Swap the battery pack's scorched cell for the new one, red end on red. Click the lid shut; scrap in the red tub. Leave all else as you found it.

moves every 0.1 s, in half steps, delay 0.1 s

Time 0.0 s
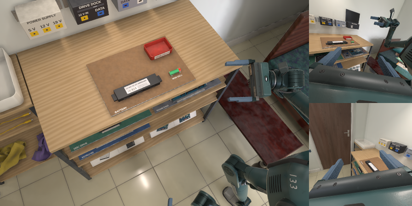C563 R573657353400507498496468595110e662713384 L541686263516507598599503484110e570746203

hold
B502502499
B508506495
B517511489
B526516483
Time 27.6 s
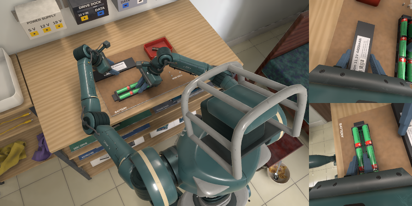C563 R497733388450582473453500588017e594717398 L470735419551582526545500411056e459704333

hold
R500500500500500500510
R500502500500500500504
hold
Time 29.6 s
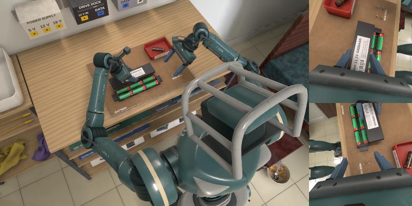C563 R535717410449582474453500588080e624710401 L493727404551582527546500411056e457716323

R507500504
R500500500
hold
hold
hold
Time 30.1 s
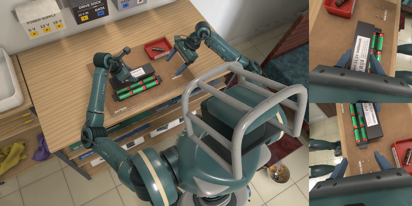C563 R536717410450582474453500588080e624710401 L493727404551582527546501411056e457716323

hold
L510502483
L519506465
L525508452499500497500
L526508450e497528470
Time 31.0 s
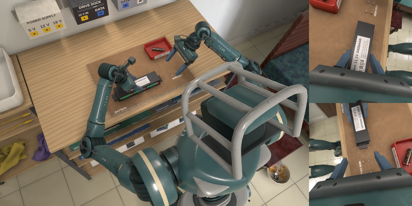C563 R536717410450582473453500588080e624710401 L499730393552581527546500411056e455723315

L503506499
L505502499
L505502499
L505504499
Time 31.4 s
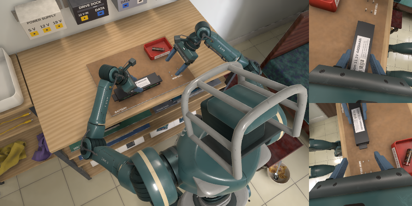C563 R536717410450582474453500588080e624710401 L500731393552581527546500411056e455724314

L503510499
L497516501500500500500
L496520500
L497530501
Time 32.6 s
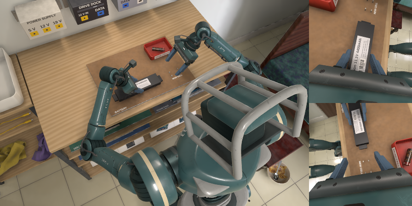C563 R536717410450582474453500588080e624710401 L500732393552581527546500411056e455724314

hold
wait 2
L500500500500500500524
L500502500
hold
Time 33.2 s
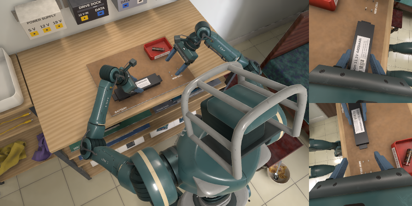C563 R536717410450582474453500588080e624710401 L500732393552581526546500411056e455724314

L498500499
L497488498
L490472494
L470452484e486482501
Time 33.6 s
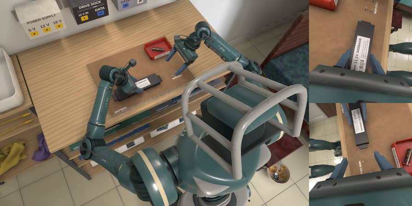C563 R536717410450582473453500588080e624710401 L499731392552581526546500411065e454722314

L448440473e467466489
L430438465e449452472
L423444460e447448461
L438460467e457456462
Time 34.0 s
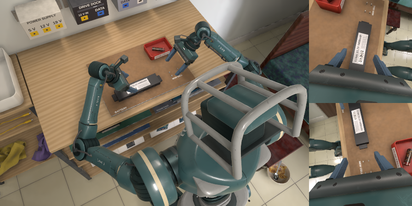C563 R536717410450582473453500588080e624710401 L487718386551582526546500411080e445714309

L459474479e472468473
L480488490e488488488
hold
L500502500
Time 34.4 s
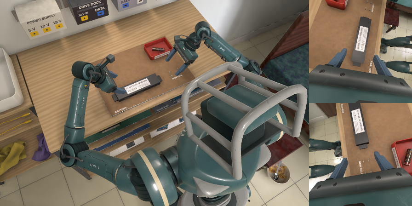C563 R536717410450582474453500588080e624710401 L479714382551582526546500411080e442710306

hold
hold
L500500500
hold
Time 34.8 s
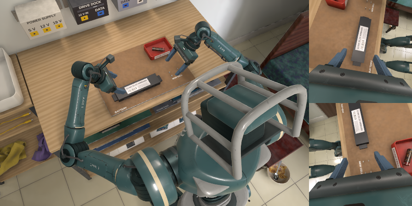C563 R536717410450582474453500588080e624710401 L479714382551582526546500411080e442710306

hold
hold
hold
hold
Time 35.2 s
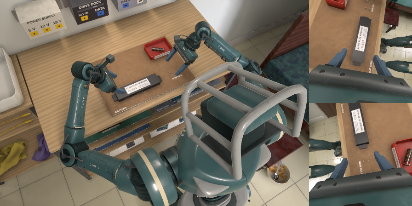C563 R536717410450582474453500588080e624710401 L479714382551582526546500411080e442710306

done
